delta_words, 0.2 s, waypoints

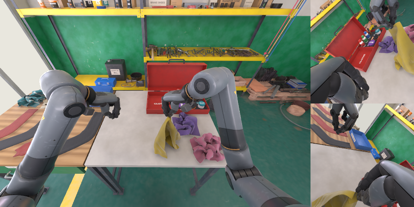R 61 365 338, 0 100 -1, -69 0 72, 0, tips 16 45 123, 24 55 125, 6 48 124, -14 42 56. L -175 365 330, -1 100 0, -57 -1 -82, 0, tips 16 -42 122, 24 -53 125, 6 -50 124, -13 -41 62. Base. Head 0 42. Camera 1461, 0 67 74, 100 0 0

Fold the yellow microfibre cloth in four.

R left 32 up 27 away 8 ccw 1t504524488i499486494m500489493r500500500 L left 38 up 28 away 12 cw 1t500498500i500501500m500500500r500500500 B500500500 E499500
